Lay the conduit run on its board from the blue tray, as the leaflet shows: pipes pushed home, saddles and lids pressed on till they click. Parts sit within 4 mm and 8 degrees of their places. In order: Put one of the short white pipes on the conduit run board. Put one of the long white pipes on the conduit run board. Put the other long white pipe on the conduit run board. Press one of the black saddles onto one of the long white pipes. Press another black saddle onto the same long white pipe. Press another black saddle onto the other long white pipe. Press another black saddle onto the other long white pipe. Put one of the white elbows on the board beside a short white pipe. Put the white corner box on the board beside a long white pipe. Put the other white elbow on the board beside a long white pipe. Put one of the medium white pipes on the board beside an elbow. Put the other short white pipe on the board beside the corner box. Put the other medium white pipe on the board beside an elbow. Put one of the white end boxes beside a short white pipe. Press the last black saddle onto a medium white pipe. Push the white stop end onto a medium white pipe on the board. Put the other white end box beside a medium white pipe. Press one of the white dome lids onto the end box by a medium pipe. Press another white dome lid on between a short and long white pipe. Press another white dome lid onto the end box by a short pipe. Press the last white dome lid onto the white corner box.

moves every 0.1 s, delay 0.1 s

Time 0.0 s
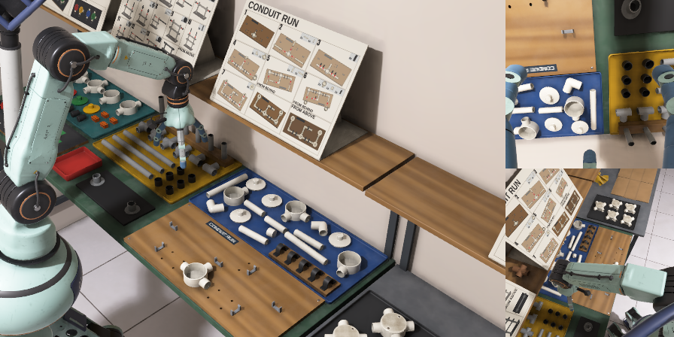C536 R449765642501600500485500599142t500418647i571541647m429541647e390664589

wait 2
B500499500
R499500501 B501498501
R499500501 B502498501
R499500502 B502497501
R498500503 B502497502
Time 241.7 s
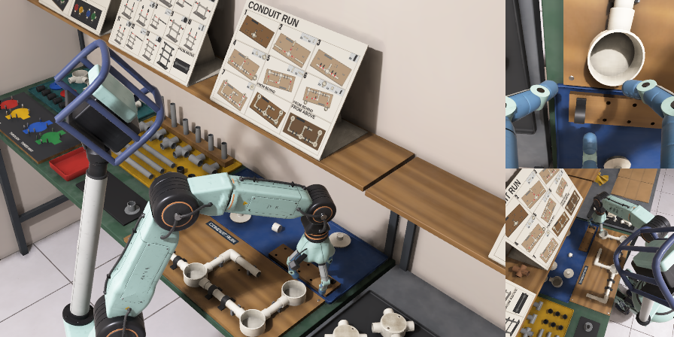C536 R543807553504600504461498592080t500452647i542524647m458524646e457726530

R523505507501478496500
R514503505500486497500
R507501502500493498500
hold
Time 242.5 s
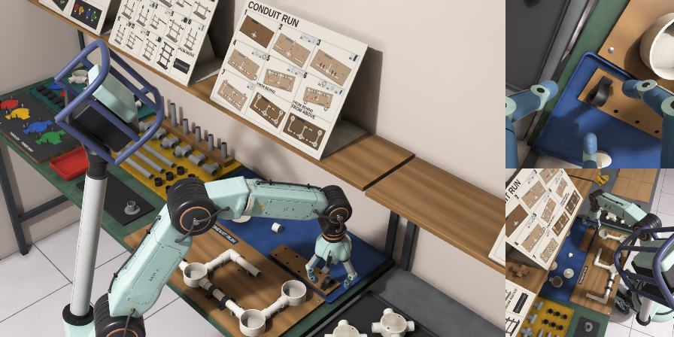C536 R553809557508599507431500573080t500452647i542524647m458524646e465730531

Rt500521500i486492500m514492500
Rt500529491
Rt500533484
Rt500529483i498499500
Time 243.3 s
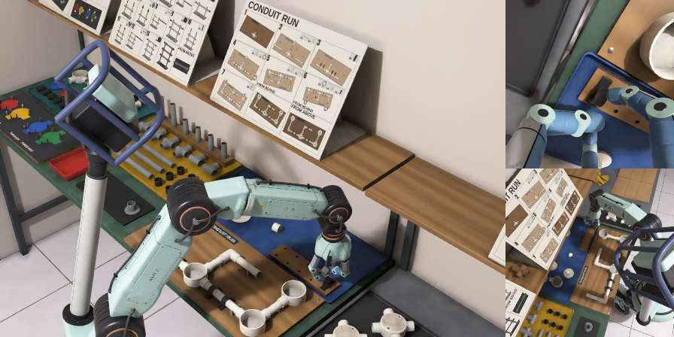C536 R553809557508599507432500573032t500511626i526515647m474515647e465730531

Rt500510486
Rt500505490
Rt500501494
R500501500499500501500t500500496
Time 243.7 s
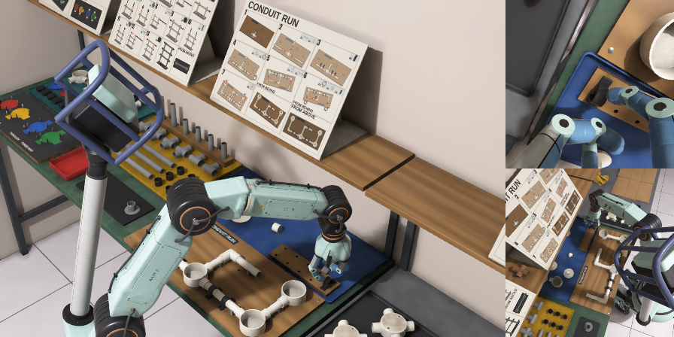C536 R553809557508599507432500573042t500526609i526515647m474515646e465730531

R501505500496499504500t500500496
R501511500494499507500t500500497
R501516500495500506500
R500517500
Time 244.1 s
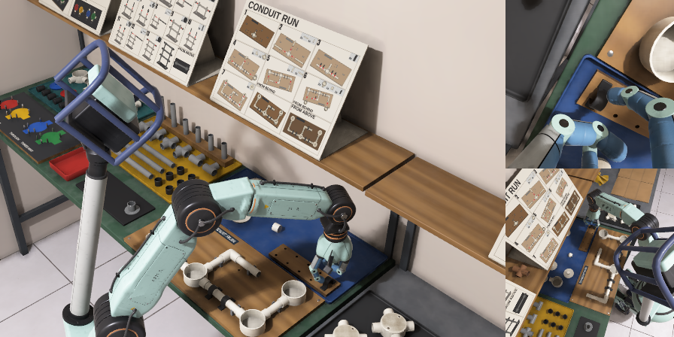C536 R553811557502600502431500572042t500526604i526515647m474515647e469733533

R500510500t500500501
R500504500
hold
Rt500500501
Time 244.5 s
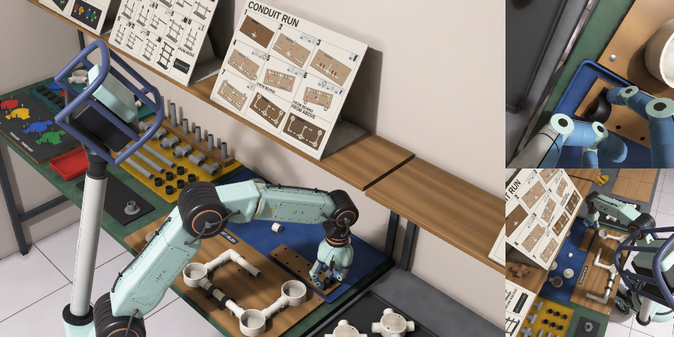C536 R553816557500600500431500572042t500526604i526515647m474515647e471734534

Rt500500502i492495500m508495500
Rt500500502i491495502m508495502
Rt500500503i491495502m508495502
Rt500500502i489494500m510494500
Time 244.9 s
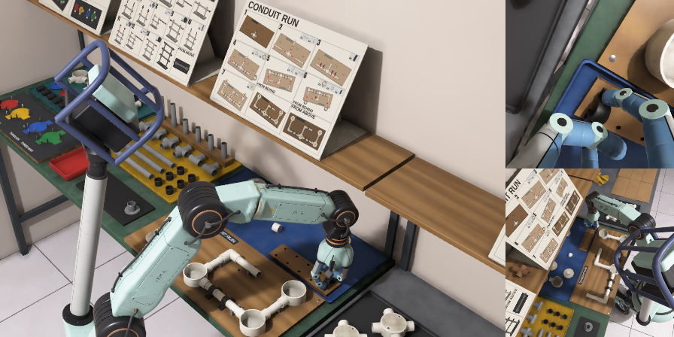C536 R553816557500600500431500572033t500527606i520512648m479512648e471734534

Ri488493498m512494499
Ri485493496m513494497
Rm515494496
Rm515496495
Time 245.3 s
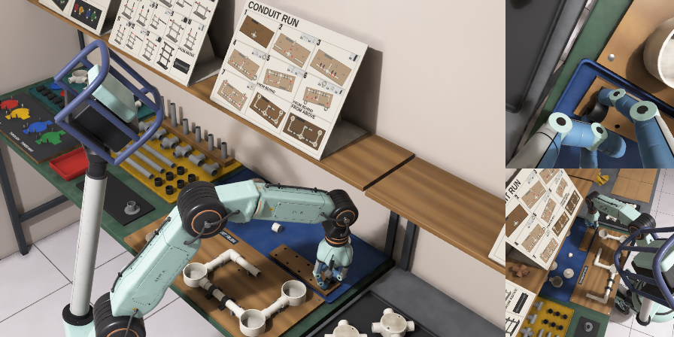C536 R553815557500600500431500572029t500527608i519508650m481509650e470734534

Ri486496495
hold
hold
R501497499
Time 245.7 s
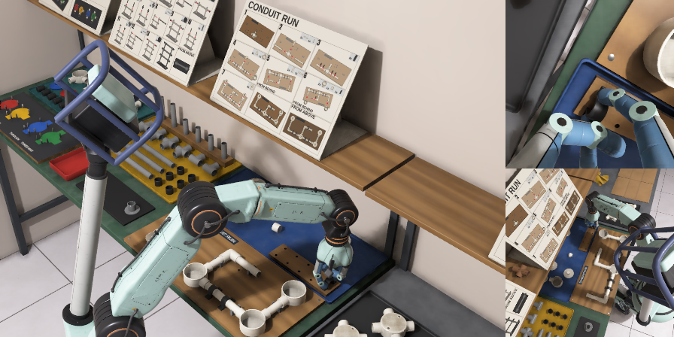C536 R553815557500600500431500572029t500527608i519508651m481508650e470734534

R501492499
R500489500501500498500
R499488500503500497500
R498488500504500495500
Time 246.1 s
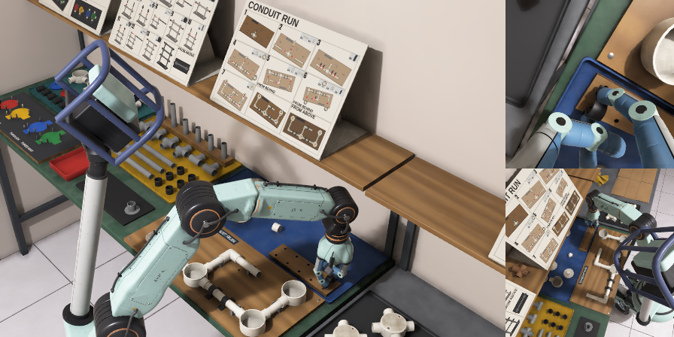C536 R553812557502600502431500573029t500527608i519507650m481508650e470733533

R495490500505500495500
R486492504
R475495508500500500500
R464495513497500502500
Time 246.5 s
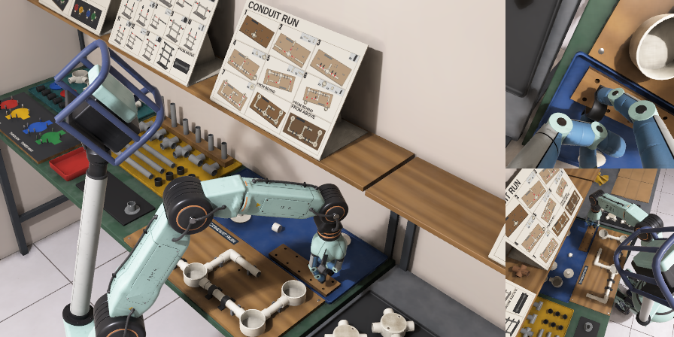C536 R549808558507600507431500573029t500527608i519507650m481508650e463729531

R455494515496500504500
R451495516497500504500
R449497517498500503500
R448498517498500503500
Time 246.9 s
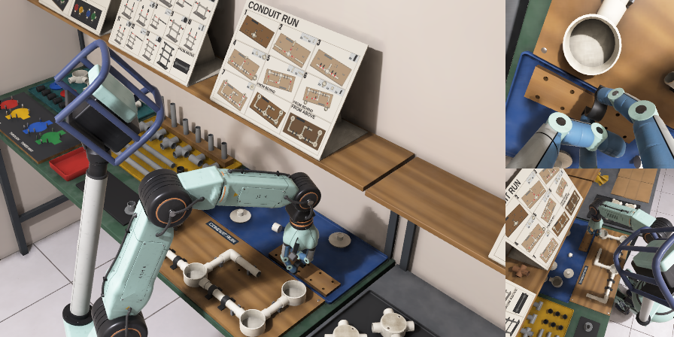C536 R529806564503600502431501573029t500527608i519507650m481508650e451723530

R448498516
R449498516
R452499516
R460503513500500502500
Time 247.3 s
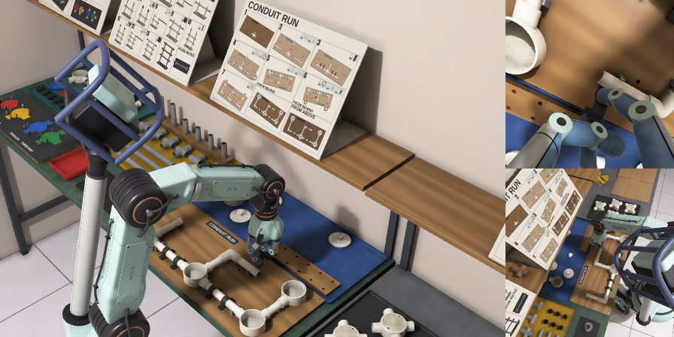C536 R507805571502600501431501573029t500527608i519507650m481508650e437718524

R469507510
R483510506
R492511503500500501500
R497508501
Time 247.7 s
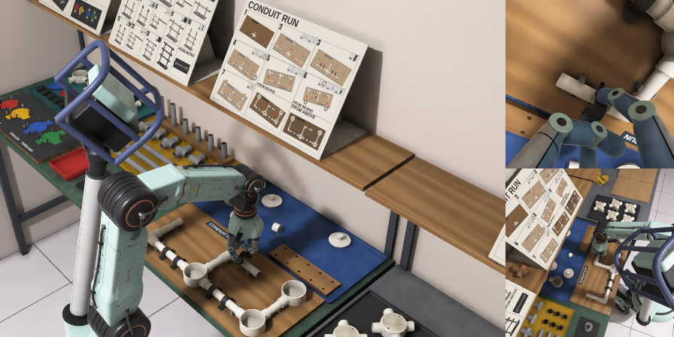C536 R496807575501600500431500573029t500527608i519507650m481508650e432717520

hold
hold
hold
R501501501
R501502503499500500500
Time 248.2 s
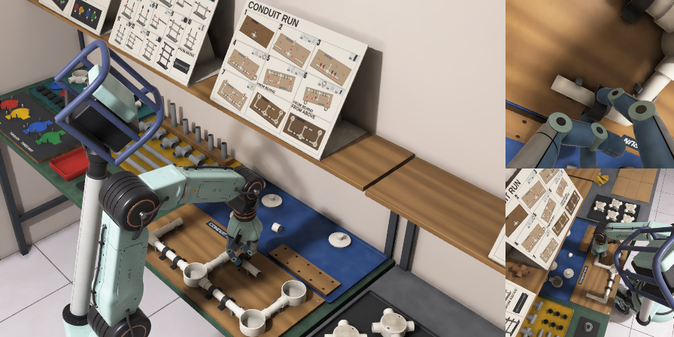C536 R495809575500600500431500573029t500527608i519507650m481508650e433717520

R501503503498501500500
R501505502
R501505500
R501504499
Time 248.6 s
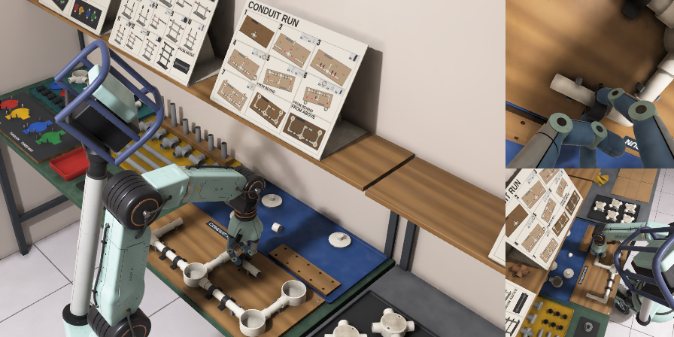C536 R495811576500600499432501573029t500527608i519507650m481508650e435718522

R500504500
R500504500
R500504500
R500504500
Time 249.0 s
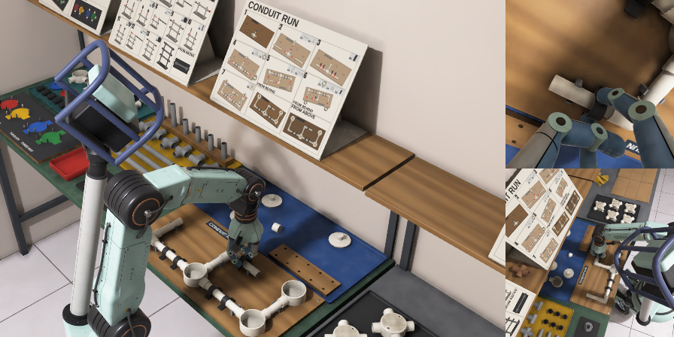C536 R495813576500600499432501573029t500527608i519507650m481508650e435718522

R500503500
hold
hold
hold
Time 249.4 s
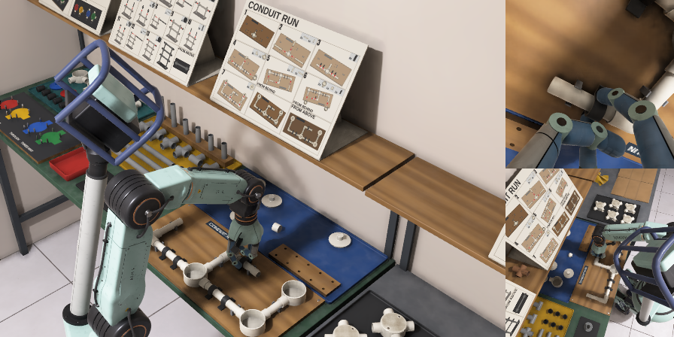C536 R496814576500600499432501573029t500527608i519507650m481507650e435718523

R500501500
R500504500500500499500
R500505500
R500505500
